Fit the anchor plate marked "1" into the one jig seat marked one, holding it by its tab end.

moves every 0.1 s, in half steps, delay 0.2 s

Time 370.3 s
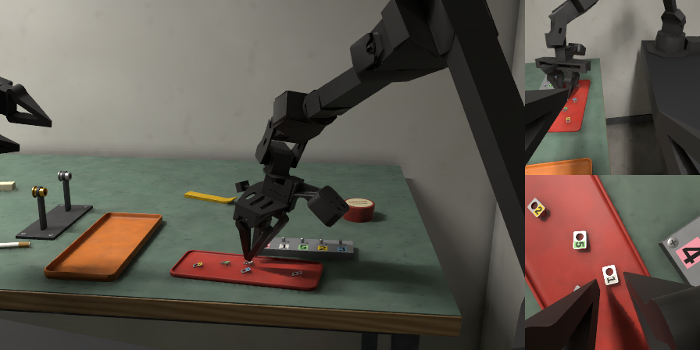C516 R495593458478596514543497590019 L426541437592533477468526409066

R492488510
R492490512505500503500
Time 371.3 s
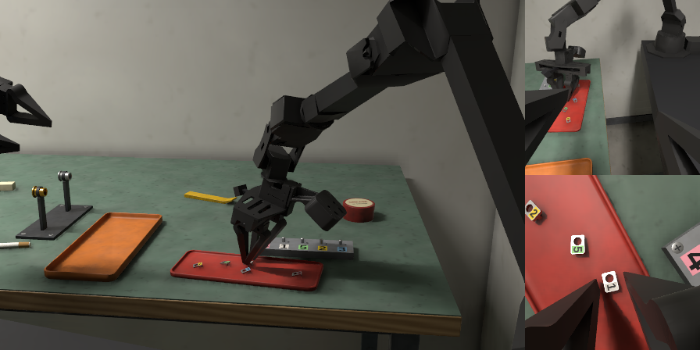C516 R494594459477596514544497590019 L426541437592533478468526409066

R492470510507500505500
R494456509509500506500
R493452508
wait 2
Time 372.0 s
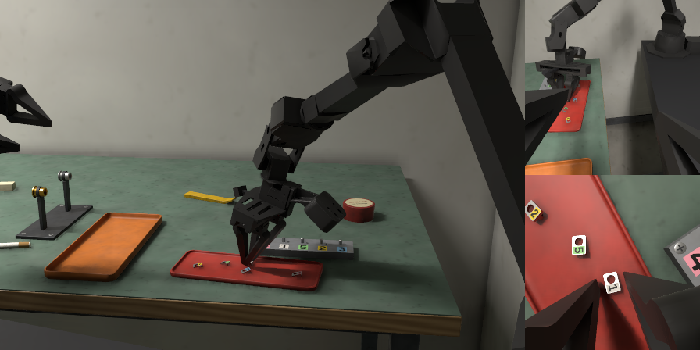C516 R494594458477596514544497590019 L426541437592533478468526409066

R500446508
hold
R500446510509502506500
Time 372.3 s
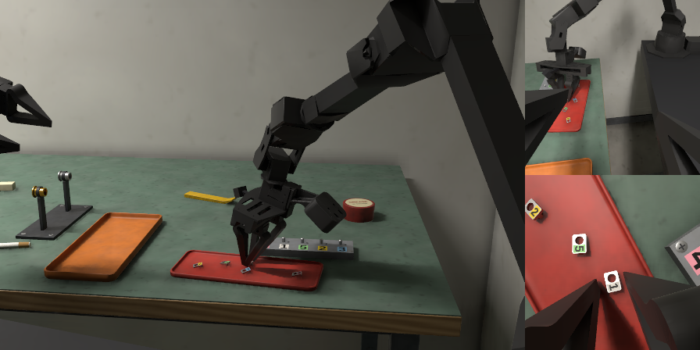C516 R494595458477596514544497590019 L426541437592533478468526409066

hold
hold
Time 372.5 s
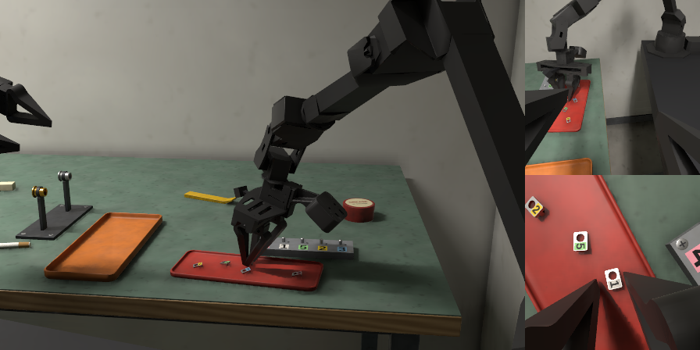C516 R494594458477596514543498590019 L426541437592533478468526409066

hold
R496466511507500503500
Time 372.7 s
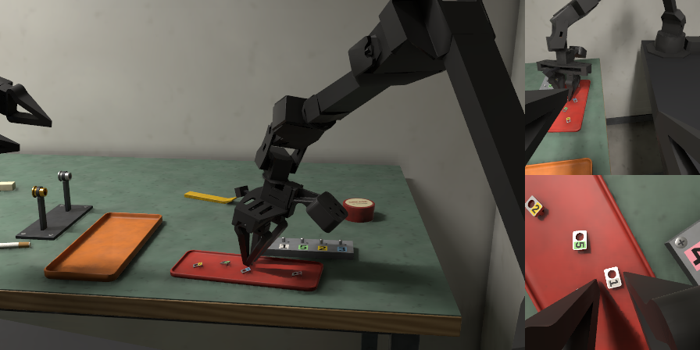C516 R494594458477596514544498590019 L426541437592533478468526409066

R494482509502500502500
R494486509
hold
R494490509
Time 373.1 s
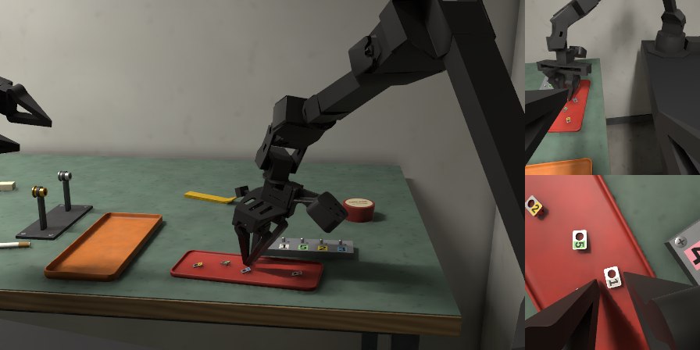C516 R495594458477596513544498590019 L426541437592533478468526409066

hold
hold
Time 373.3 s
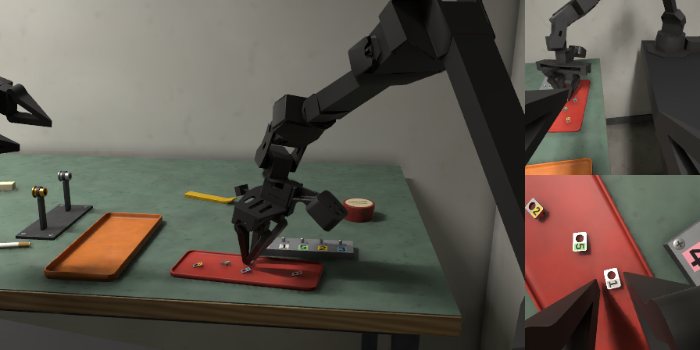C516 R494594458477596513544498590019 L426541437592533478468526409066

hold
R495484507503500504481
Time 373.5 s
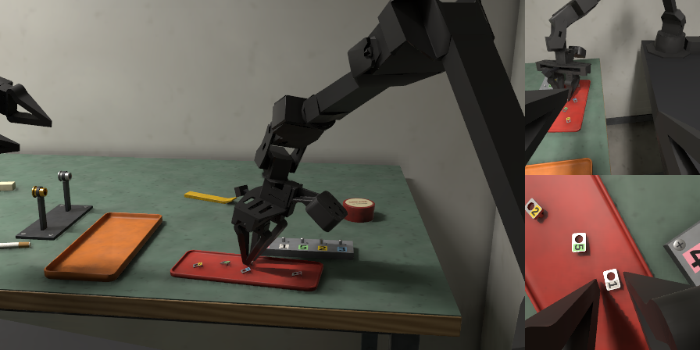C516 R494594458477596513544498590019 L426541437592533478468527409066

R497480507
R497480507505500503500
R499480506
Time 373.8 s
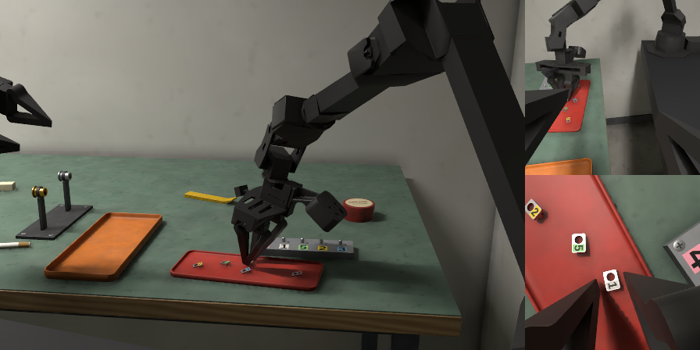C516 R494594458477596513544498590011 L426541437592533478468527409066

hold
hold
hold
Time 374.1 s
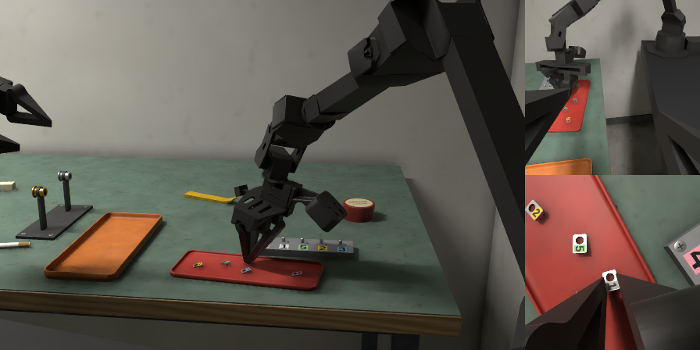C516 R494594458476596513544498590009 L426541437592533478468527409066

R496452511508498507500
R495426515512496510500
R500406520513492514500
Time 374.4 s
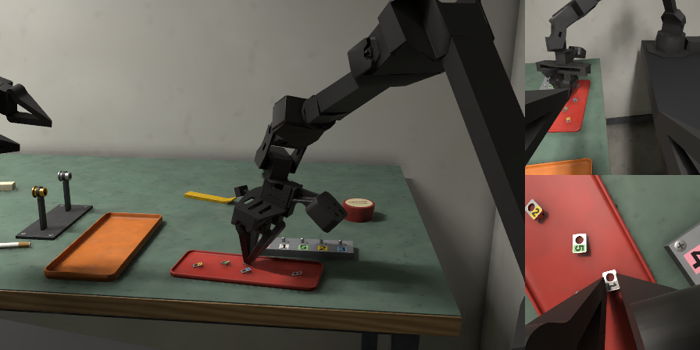C516 R494594458476596513544498590009 L426541437592533478468527409066

R508392527515488515500
R520402539512482518500
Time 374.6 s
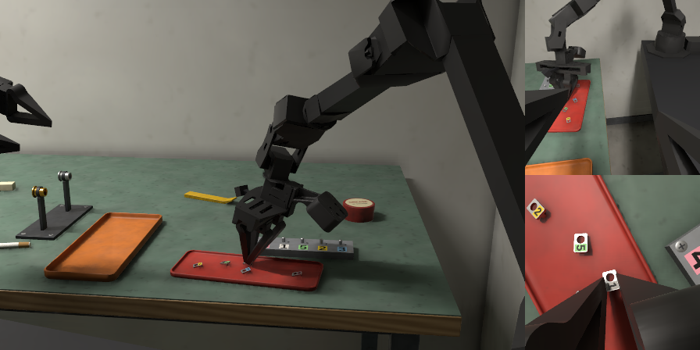C516 R494594458475596513542499591009 L426541437592533478468527409066

R535420550508478519500
R548434563508476521500
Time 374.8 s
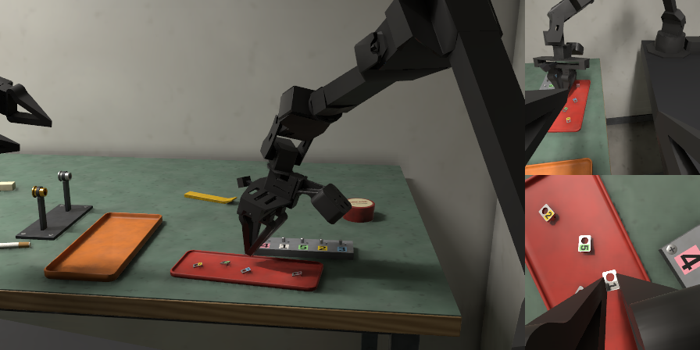C516 R495590459472595513539499592009 L426541437592533478468527409066

R558452572508476521500
R558476572506478519500
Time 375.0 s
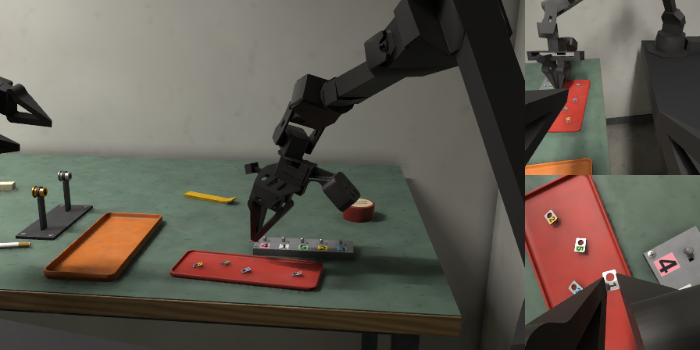C516 R498585462466593512532500595009 L426541437592533478468527409066

R555488566506480517500
R545498558505482515500
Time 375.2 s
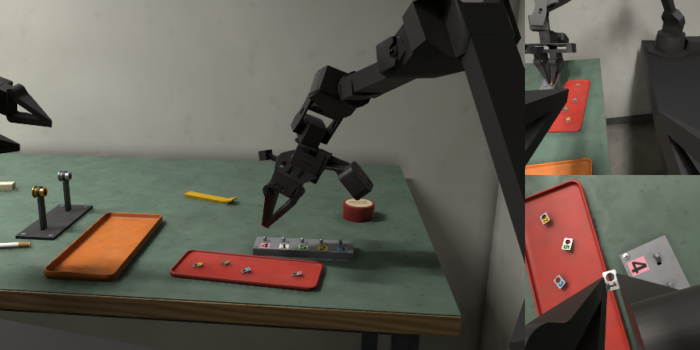C516 R502582467461591511525499597009 L426541437592533478468527409066

R536506546507484515500
R525510533506488511500
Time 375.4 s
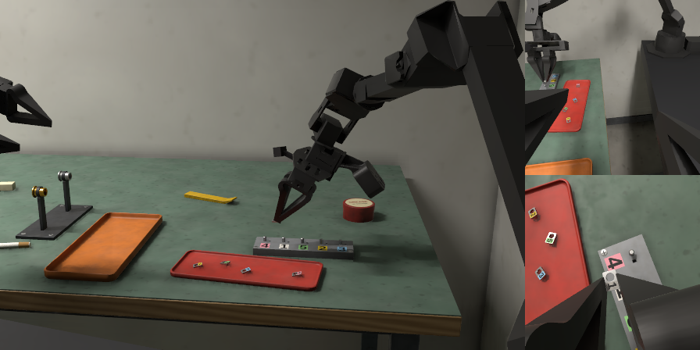C516 R507582472457590509519500598009 L426541437592533478468527409066

R515508523504492509500
R507500515
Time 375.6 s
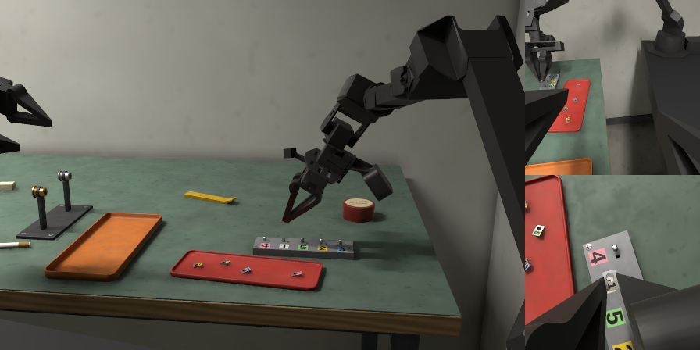C516 R509584475453588508515499599009 L426541437592533478468527409066

R502492510503498505500
hold
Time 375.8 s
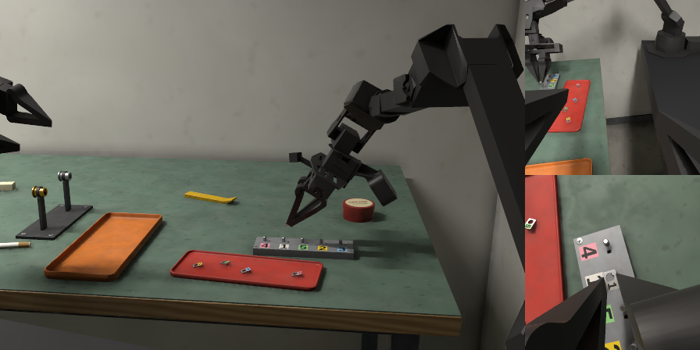C516 R511586476452587507513499599009 L426541437592533478468527409066

hold
R493472508508498500500
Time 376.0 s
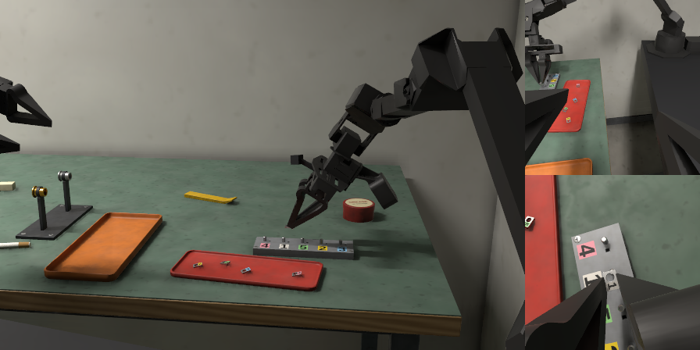C516 R511587476451587507512499599009 L426541437592533478468527409066

R489462504514496497500
R487464505516496497500
R484464503
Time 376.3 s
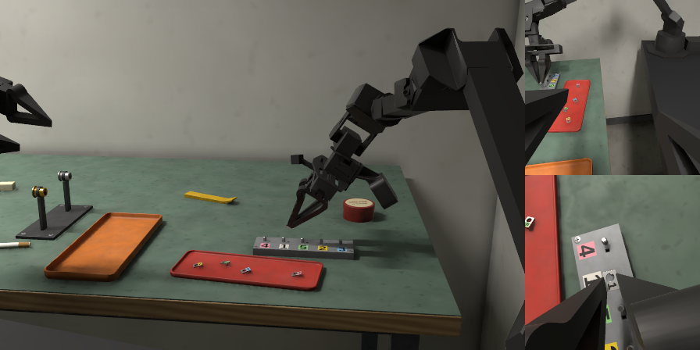C516 R511587476451587507512499599009 L426541437592533478468527409066

R489458506516498499500
R492454510
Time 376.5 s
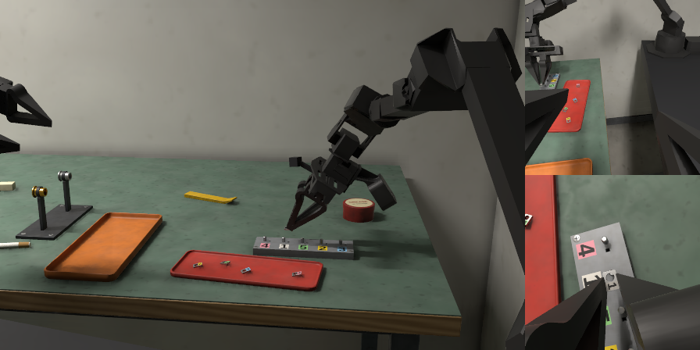C516 R510588476452587507511498599009 L426541437592533478468527409066

hold
hold
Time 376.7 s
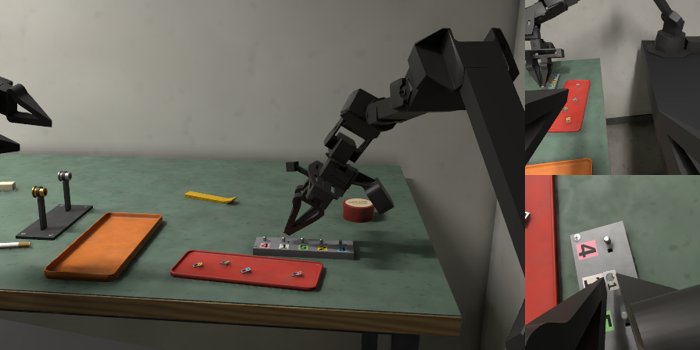C516 R510590475453588507510497599009 L426541437592533478468527409066

hold
R496458509508500500500
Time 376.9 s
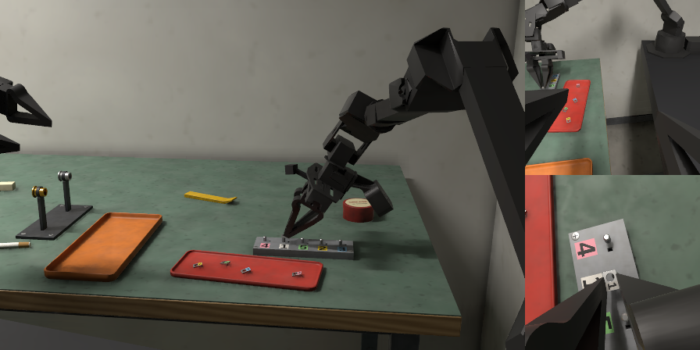C516 R509591475453588508510497599009 L426541437592533478468527409066

R497472507504500501500
R498474509
R497474513
R497478515504500501500
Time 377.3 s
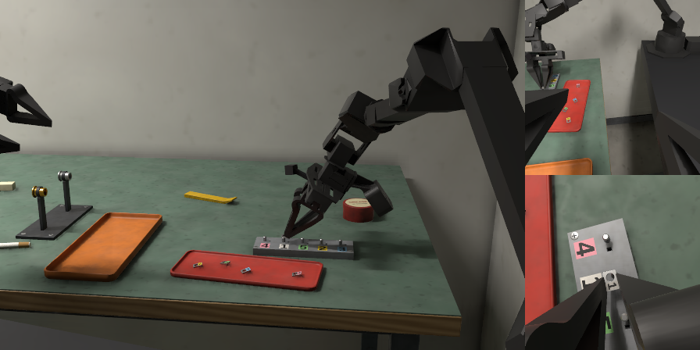C516 R510591475453588508510497599009 L426541437592533478468527409066

R497484513
hold
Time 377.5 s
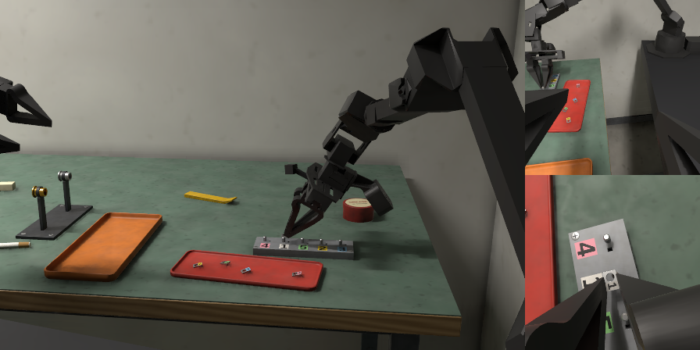C516 R509590475453588508510497599009 L426541437592533478468527409066

hold
hold
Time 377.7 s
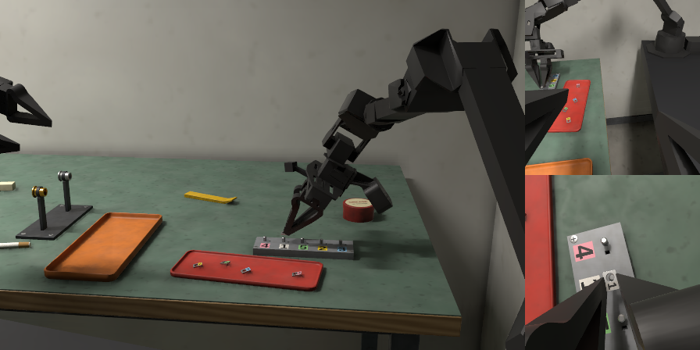C516 R509590476453588508510496599009 L426541437592533478468527409066

hold
R497490505
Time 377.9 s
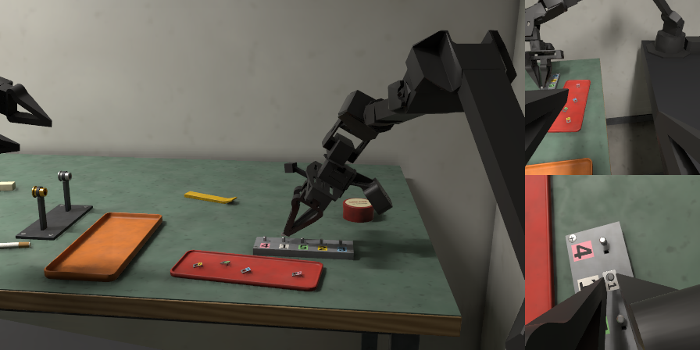C516 R509590476453588508510496599009 L426541437592533478468527409066

R496496501
R496500501
R496502501
R496498503
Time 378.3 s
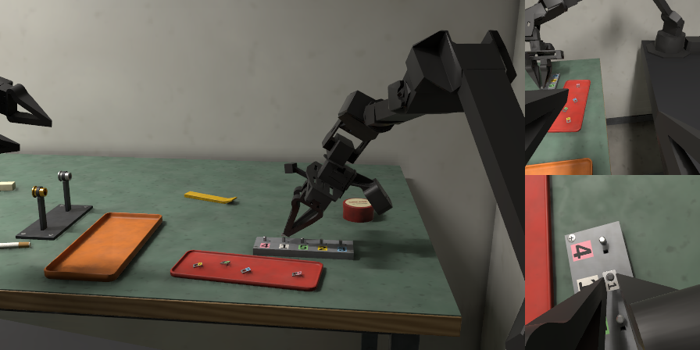C516 R510591476454588508510496599009 L426541437592533478468527409066

hold
hold
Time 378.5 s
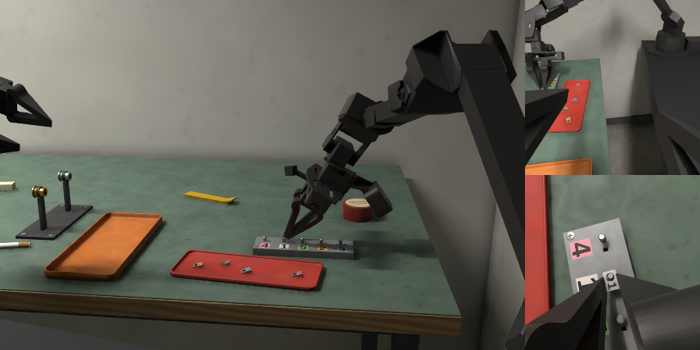C516 R510591476454588508510496599009 L426541437592533478468527409066

R495490505
R493486508504500501500
R492484510
R492484510
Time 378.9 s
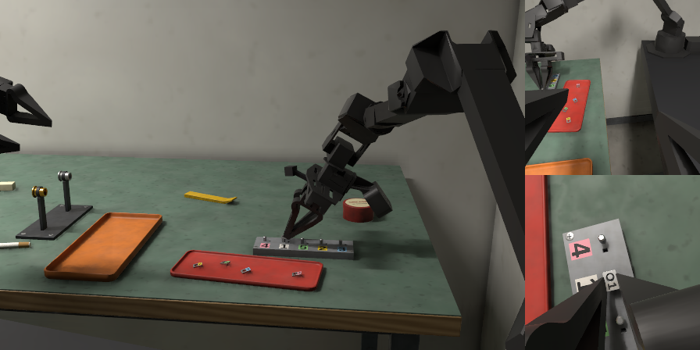C516 R509592476453588509510496599009 L426541437592533478468527409066

hold
hold
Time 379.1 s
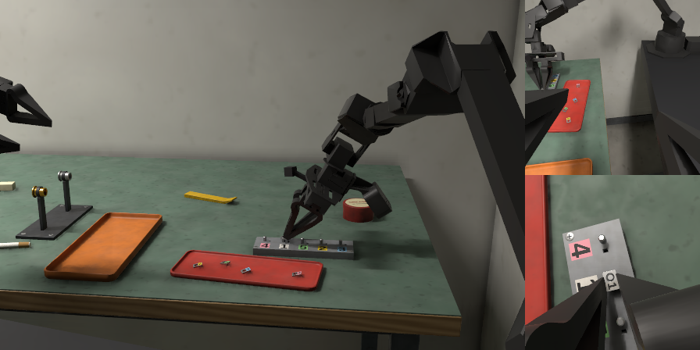C516 R509592476453588509510496599009 L426541437592533478468527409066

hold
R495490505
R498496502502500502500
R498500502
R498502502
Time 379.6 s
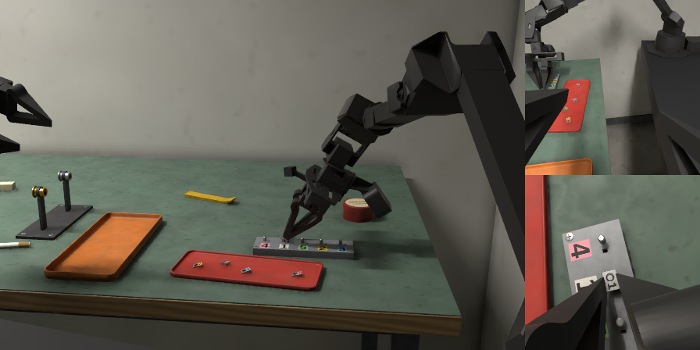C516 R509592476454588509510496599009 L426541437592533478468527409066

hold
hold
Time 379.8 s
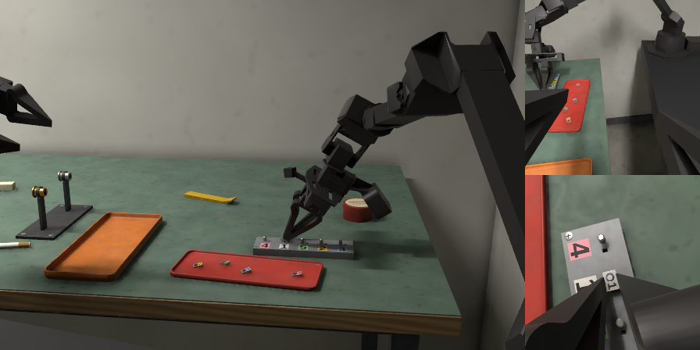C516 R509592476454588509510496599009 L426541437592533478468527409066

hold
R498470509506500501500
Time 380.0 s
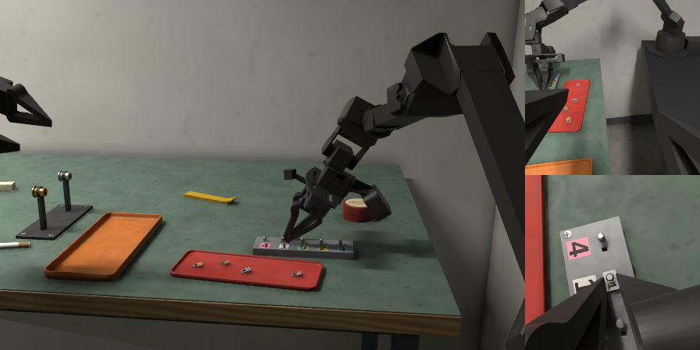C516 R509593476453588509510496599009 L426541437592533478468527409066

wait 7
R498470509507500503510
hold
hold
R500448510
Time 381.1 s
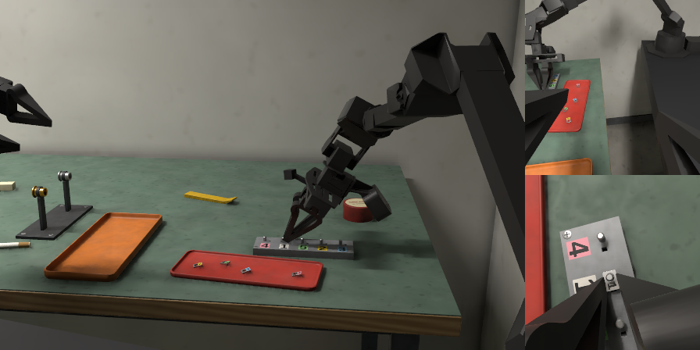C516 R509593476453588509510496599016 L426541437592533478468527409066

R503412514511500502507
R511376514513500501500
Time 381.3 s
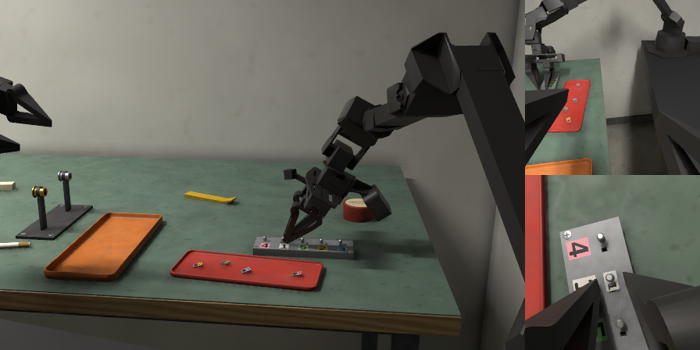C516 R509593476453588509510495599019 L426541437592533478468527409066

R517346513517500503507
R525326511517502503500
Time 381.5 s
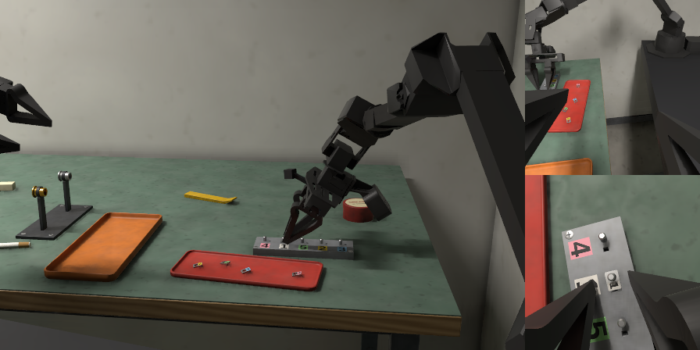C516 R509592476453588508510497599026 L426541437592533478468527409066

R528326508517502503507
R530340506
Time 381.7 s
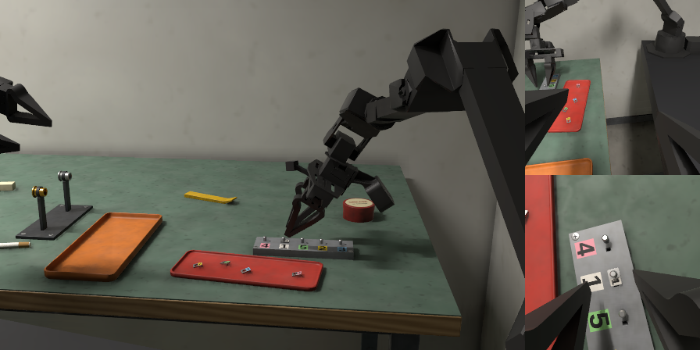C516 R510587476454588507510497599033 L426541437592533478468527409066

R528356504
R522378506
